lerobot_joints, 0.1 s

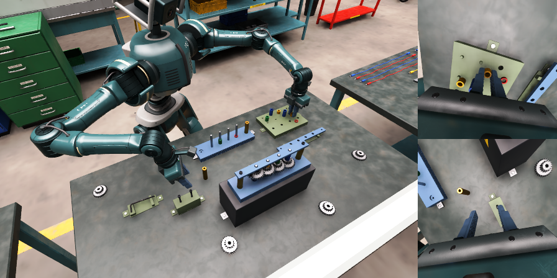R joints 119 90 -120 121 -85 70 -15, 389 -353 129, 24 23 -94, 71 -71 0, 46. L joints 87 36 -100 68 -89 79 -85, 570 264 40, -1 2 -100, 90 -44 -1, 15. Torso joints 414. Base. Camera 722 -667 779, -41 56 -72, 84 54 -6
{"right_j1.pos": 119.0, "right_j2.pos": 89.6, "right_j3.pos": -119.9, "right_j4.pos": 120.6, "right_j5.pos": -85.4, "right_j6.pos": 70.2, "right_j7.pos": -15.0, "right_grip.pos": 42, "left_j1.pos": 86.5, "left_j2.pos": 36.3, "left_j3.pos": -99.8, "left_j4.pos": 67.7, "left_j5.pos": -88.6, "left_j6.pos": 78.8, "left_j7.pos": -84.9, "left_grip.pos": 13, "t1.pos": 413.7, "forward.pos": 0.0, "left.pos": 0.0, "turn_left.pos": 0.0}

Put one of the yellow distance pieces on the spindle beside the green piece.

{"right_j1.pos": 119.0, "right_j2.pos": 89.7, "right_j3.pos": -119.9, "right_j4.pos": 120.6, "right_j5.pos": -85.5, "right_j6.pos": 70.2, "right_j7.pos": -15.0, "right_grip.pos": 42, "left_j1.pos": 88.5, "left_j2.pos": 37.0, "left_j3.pos": -99.2, "left_j4.pos": 69.2, "left_j5.pos": -88.1, "left_j6.pos": 80.9, "left_j7.pos": -84.3, "left_grip.pos": 0, "t1.pos": 413.8, "forward.pos": -0.1, "left.pos": 0.1, "turn_left.pos": 0.0}
